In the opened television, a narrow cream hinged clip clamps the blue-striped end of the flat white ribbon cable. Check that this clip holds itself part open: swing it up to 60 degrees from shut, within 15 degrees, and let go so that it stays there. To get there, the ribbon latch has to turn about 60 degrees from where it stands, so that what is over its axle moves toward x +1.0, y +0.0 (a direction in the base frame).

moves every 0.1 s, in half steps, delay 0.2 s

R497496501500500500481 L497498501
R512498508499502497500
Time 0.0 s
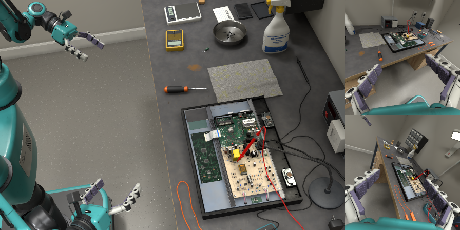C551 R443752396542525587589469466116e365667389 L409760537580541456470463412116e330654531

R535498516500508493500
R560500528502514489500
R581500537503518485500
R595500544505520482500
R604500553506524480500
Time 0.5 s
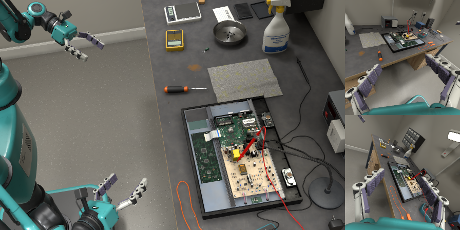C551 R454753401550521584584464459097e369669390 L409760537580541456470463412116e330654531

R610500559509526482500
R610502562511526483500
R608502565511526483500
R606502568512528486500
R604504572515528488500
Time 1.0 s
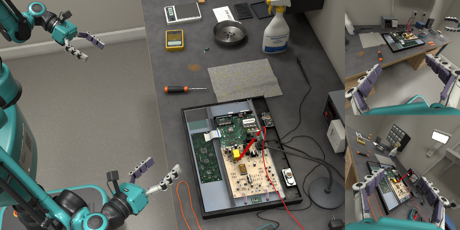C551 R477754413565509575571458444097e381675395 L409760537580541456470463412116e330654531

R600506577517528489500
R596510579517528492500
R593514584518530495500
R586520587520532499500
R580526592521532502500
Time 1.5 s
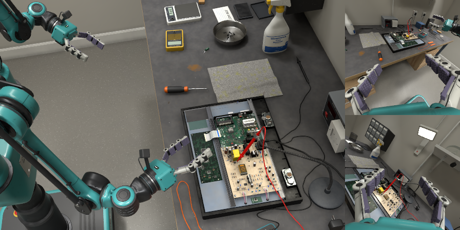C551 R502757432581495558552462424097e394683406 L409760537580541456470463412116e330654531

R574532595521532504500
R564540598523532508500
R554550599522532514500
R543558601521532519500 L497496501
R530566599519532522500
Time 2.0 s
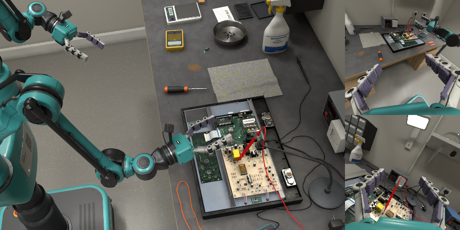C551 R517765451592491538536477409097e403693425 L409760537580541456470463412116e330654531

R518574599518532524500
R506580595516532527500
R493584594512530529500
R481586590509526530500
R474586582508522532500
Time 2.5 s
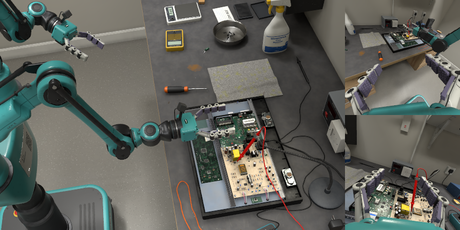C551 R521784474599507513513495401097e405701447 L409760538580541456470463412116e330654530

R472576568506520528500
R471564555504516527500
R474550543503514521500
R477538530502510516500
R485524519501506510500
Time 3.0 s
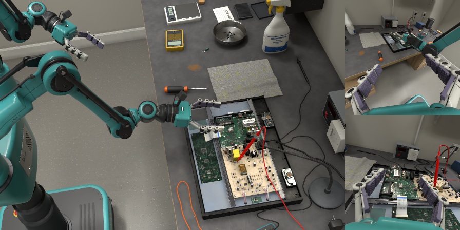C551 R516798487597525501501500400097e402707461 L409760538580541456470463412116e330654530

R492510509
hold
hold
hold
hold
hold
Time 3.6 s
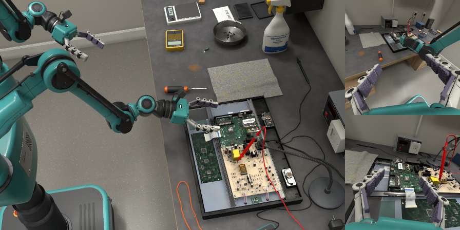C551 R514802490596529498498500400097e401708463 L409760538580541456470463412116e330654530

R498494496
R497492493
hold
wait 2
R506520494
R511540491
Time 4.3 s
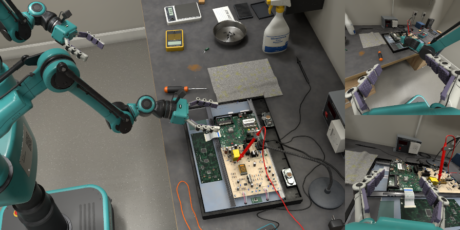C551 R514801489596529498498500400097e401707463 L409760538580541456470463412116e330654530

R513550492
R506542494
R502528497
R498518496
R498512499
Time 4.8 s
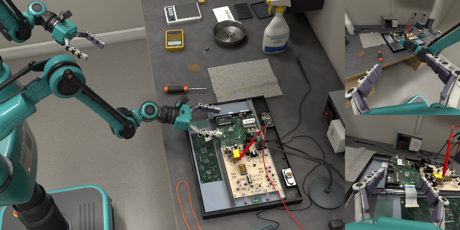C551 R516810488596529498498500400097e404716463 L409760538580541456470463412116e330654530

R498508499
R498506499
R498504499
hold
hold
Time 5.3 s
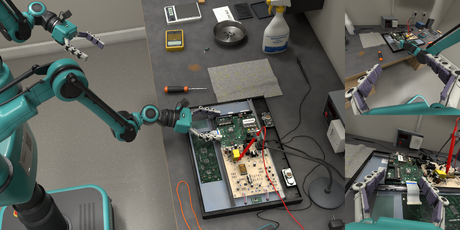C551 R516813488596529498498500400097e405718464 L409760538580541456470463412116e330654530

hold
R499500497502500501482
hold
hold
hold
hold
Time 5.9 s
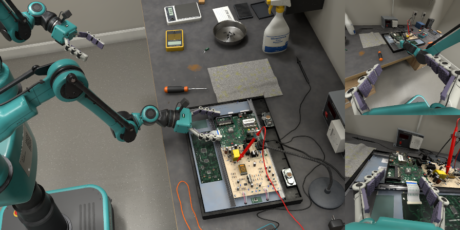C551 R516813488596529498498498400094e405719464 L408760538580541456470463412116e330654531

hold
R501500498503502502500
R502498501504500505500
R501496503504500512500
R501494503504500519500
R503494502503500524500
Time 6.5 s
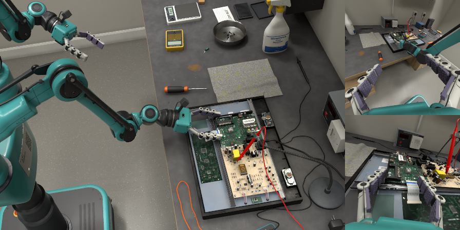C551 R515813488595532498499498400089e404717463 L409760537580541456470463412116e330654531

R503494502504500527500
R503494502503502531500
R503496499505502532500
R503496499504502534500
R504496498502502533500
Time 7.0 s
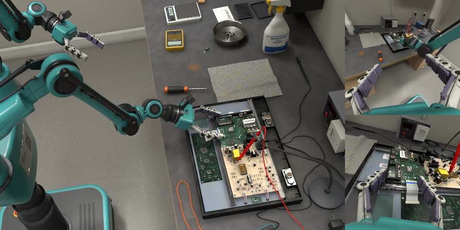C551 R516813489587549501502499400089e403708460 L408760538580541456470463412116e330654531

R504496498502502533500
R505496496502504533500
R503496495501504527500
R503496495502506516500
hold
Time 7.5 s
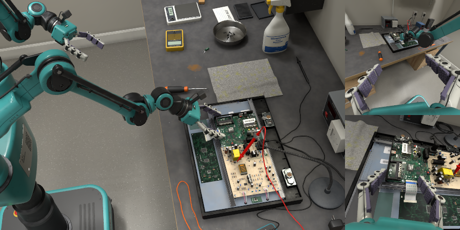C551 R516812489571570504505500400089e402702456 L408760538580541456470463412116e330654531

hold
R501498496
hold
R499496497500500500500
hold
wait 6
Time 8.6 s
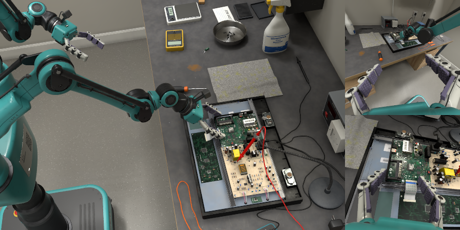C551 R517812489568573504506500400089e402702456 L409760538580541456470463412116e330654530

R498496499500500500510
R498496499500500500508
hold
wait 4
R498496496
R498498496501504496500
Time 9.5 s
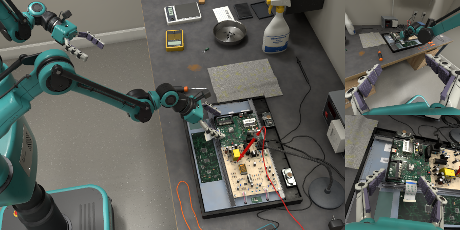C551 R517812489568573504506500400097e402702456 L409760538580541456470463412116e330654530

R501498496501508484500
R501500498502510472500
R498498499501508462500
R496498499499506458500
R496498499498504456500
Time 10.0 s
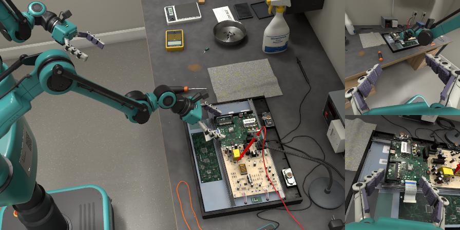C551 R517812488576565501501500400097e402704458 L409760538580541456470463412116e330654530

R496498499499504458500
R496498499499504458500
R496498499499504461500
R496498499499502473500
hold
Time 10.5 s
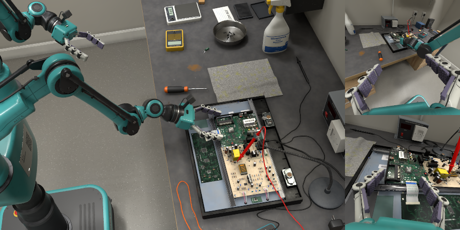C551 R516813488594535498498500400097e404715463 L409760538580541456470463412116e330654530

hold
hold
R499496497500500500490
hold
hold
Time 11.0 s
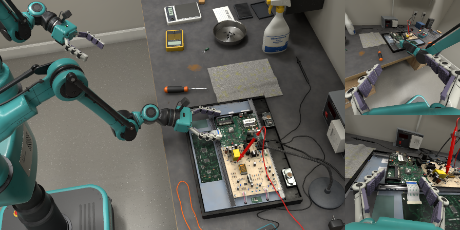C551 R516813489596529497497500400097e404718464 L409760538580541456470463412116e330654530

hold
R498498496500500500495
R498498496500500507500
R499496497502500518500
R501496496503498528500
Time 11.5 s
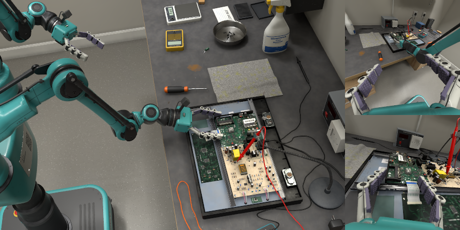C551 R516813489595532498498499400090e404718464 L408760538580541456470463412116e330654530

R501496496502500533500
R501496496502500533500
R501496496502502533500
R502496497502502533500
R502496497502502533500
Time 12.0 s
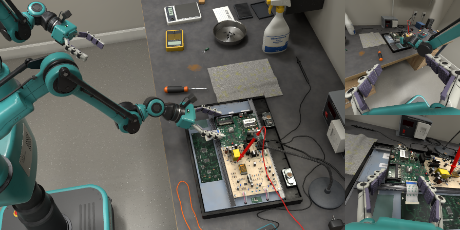C551 R516812489584554501502499400090e403708460 L408760538580541456470463412116e330654531

R502496497502502533500
R502498497502502533500
R502496497502502526500
hold
hold
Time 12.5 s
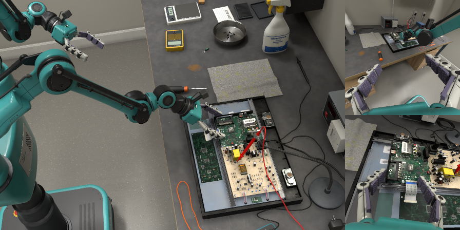C551 R517812489569573503504501400090e402702456 L409760538580541456470463412116e330654531

hold
R499498497500504500510
R499498497502504501507
R499498497
hold
hold
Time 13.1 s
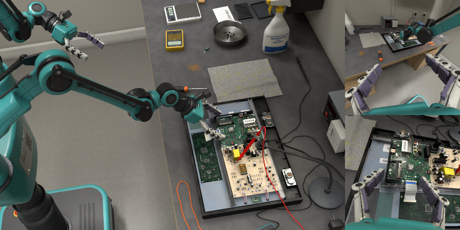C551 R517812488568573502502501400097e402702456 L409760538580541456470463412116e330654530

R497488498
R497476498
R488458497499500497500
R477444494
R460436492501500496500
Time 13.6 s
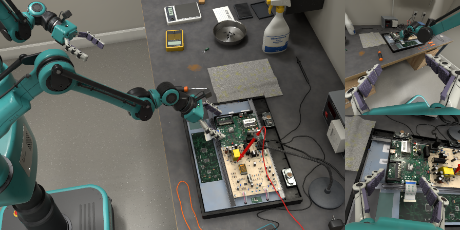C551 R517809488568573502502501400097e401700456 L409760538580541456470463412116e330654530

R443436491
R432444491501500496500
R429456491
R439470491499500497500
R453480491
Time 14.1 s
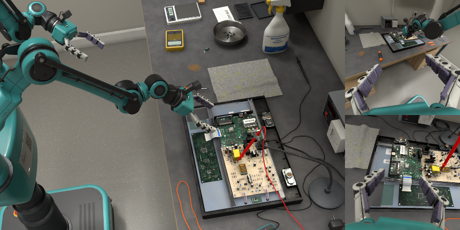C551 R505797487570571502502501400097e392686454 L408760538580541456470463412116e330654531

R471490493
hold
hold
R498496499
hold
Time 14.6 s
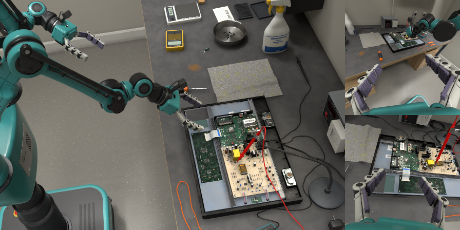C551 R498795486571571502502501400097e389682453 L409760538580541456470463412116e330654531

hold
hold
hold
hold
hold
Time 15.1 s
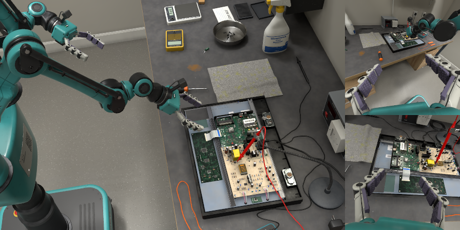C551 R498795486570571502502501400097e388682453 L409760538580541456470463412116e330654531

hold
hold
hold
hold
hold
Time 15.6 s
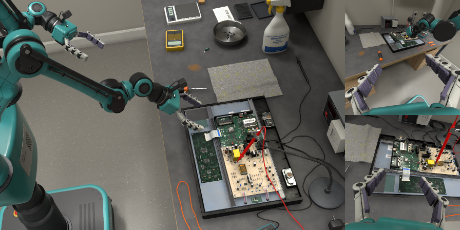C551 R498795486570571502502501400097e389682453 L409760538580541456470463412116e330654531

done
